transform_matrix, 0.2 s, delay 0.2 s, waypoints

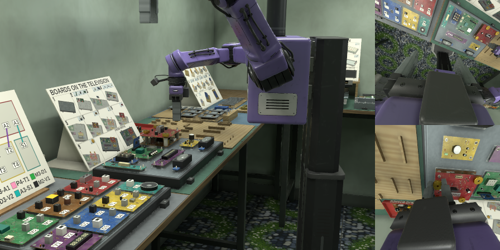R 394 -238 926, 0 0 -100, -5 100 0, 21. L 407 196 1287, 0 0 -100, 0 -100 0, 94. Base. Camera 133 1513 1275, 12 -97 -21, -99 -13 1
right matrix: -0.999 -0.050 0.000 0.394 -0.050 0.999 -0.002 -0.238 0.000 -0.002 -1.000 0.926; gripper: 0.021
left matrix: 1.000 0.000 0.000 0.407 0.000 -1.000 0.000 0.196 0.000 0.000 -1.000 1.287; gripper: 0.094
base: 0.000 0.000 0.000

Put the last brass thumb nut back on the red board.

right matrix: -0.986 -0.167 0.000 0.392 -0.167 0.986 -0.001 -0.233 0.000 -0.001 -1.000 0.916; gripper: 0.000
left matrix: 1.000 0.000 0.000 0.406 0.000 -1.000 0.000 0.196 0.000 0.000 -1.000 1.286
